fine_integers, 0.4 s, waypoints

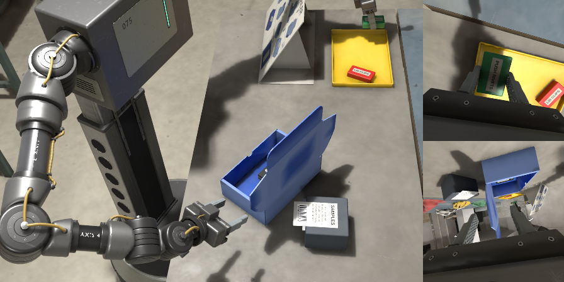R 482 -204 179, 16 87 -47, -98 18 0, 65. L 458 778 91, 25 12 -96, 44 -90 0, 49. Base. Camera 933 -772 1259, -43 51 -75, 83 55 -11
48164,-20359,17932,-13855,16694,8345,6453,45777,77758,9079,-29692,-6941,-4229,4938,0,0,0

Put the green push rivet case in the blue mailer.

48198,-20375,17910,-13854,16699,8341,6453,45743,63169,14722,-30220,-5165,-4242,4657,-1,0,-1
